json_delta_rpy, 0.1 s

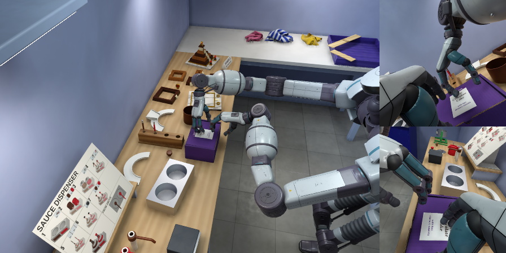R 842 -221 141, -33 -6 -94, 35 92 -18, 69, tips 21 16 153, 30 101 154, 5 108 156. L 750 -148 176, 40 0 -92, -92 0 -40, 52, tips 21 -22 153, 30 -94 155, 6 -95 154. Base. Camera 684 1038 1234, 15 -74 -66, -98 -18 -1

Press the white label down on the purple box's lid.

{"right": {"position": {"x": -4.2, "y": -0.1, "z": -4.3}, "middle": {"middle_x": 0.7, "middle_y": -2.1, "middle_z": -0.8}}, "left": {"position": {"x": -7.6, "y": 20.8, "z": 5.2}, "rotation": {"roll": 0.1, "pitch": 0.3, "yaw": -0.4}, "grip": 0.61, "thumb": {"thumb_x": 0.0, "thumb_y": 3.8, "thumb_z": 0.0}, "index": {"index_x": 0.0, "index_y": -3.3, "index_z": 0.0}, "middle": {"middle_x": 0.0, "middle_y": -3.3, "middle_z": 0.0}}}
